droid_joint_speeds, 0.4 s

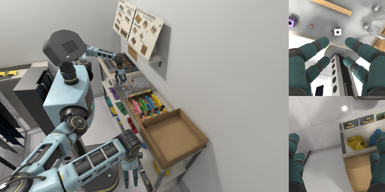R joints 47 117 -39 136 -69 85 117, 290 -375 215, 0 0 -100, 0 100 0, 112, tips 19 -66 131, 19 66 131, -19 66 131, -19 -66 131. L joints 83 107 -92 125 -88 79 -37, 315 419 104, 2 -9 -100, 58 -81 9, 23, tips 18 20 131, 19 -19 131, -19 -19 131, -19 19 131. Torso joints 683. Base. Camera 260 -618 874, 20 71 -67, 98 -20 7

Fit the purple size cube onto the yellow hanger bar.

[0.00, 0.00, 0.00, 0.00, 0.00, 0.00, 0.00, 0.00, 0.000, 0.000, 0.000, 0.000, 0.000, 0.000, 0.000, 0.000, 0.000, 0.000, 0.000, 0.000, -0.14, 0.17, -0.18, -0.59, 0.45, -0.24, 0.83, 0.79, 0.000, 0.000, 0.000, 0.000, 0.000, 0.000, 0.000, 0.000, 0.000, 0.000, 0.000, 0.000, -0.001, 0.000, 0.000, 0.000]
